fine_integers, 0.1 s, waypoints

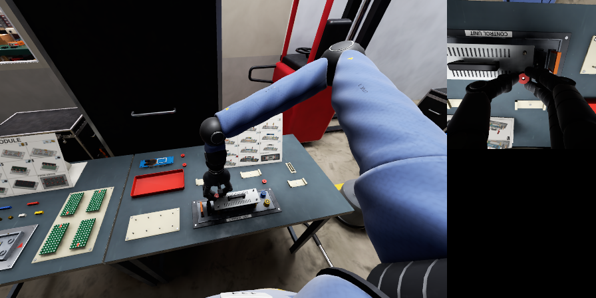R 544 -74 99, 0 0 -100, 5 100 0, 9, tips 0 -16 175, 15 15 177, -15 16 177. Base. Head -12 43. Camera 138 -21 773, 71 -14 -68, -20 -98 0
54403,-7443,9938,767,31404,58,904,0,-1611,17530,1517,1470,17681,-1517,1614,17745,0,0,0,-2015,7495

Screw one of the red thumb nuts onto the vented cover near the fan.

54226,-7396,9924,7801,30442,7,0,0,189,16683,1517,194,17179,-1517,-47,17080,2,4,0,-2035,7497
